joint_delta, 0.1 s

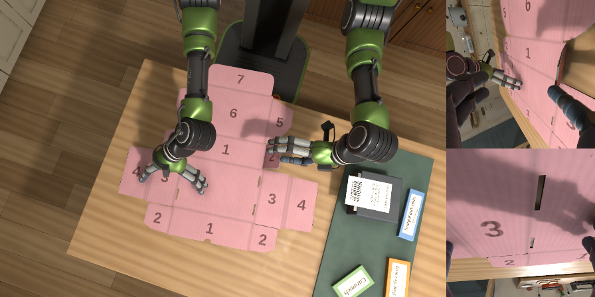R joints -16 31 55 -44 -69 -63, 741 -103 10, 48 12 -87, -18 98 3, 126, tips 0 -91 135, 12 90 136, -12 82 140. L joints 10 15 93 20 -101 -90, 581 151 111, 16 -85 -50, 7 52 -85, 73, tips 0 43 145, 12 -47 147, -12 -47 147. Torso joints 706. Base. Camera 767 58 933, -18 -6 -98, -31 95 0

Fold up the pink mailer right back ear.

R497503478495507512500t500509505i500493505m500500501 L452503488519519543499t500499501i500500500m500500500 T499 B500500500
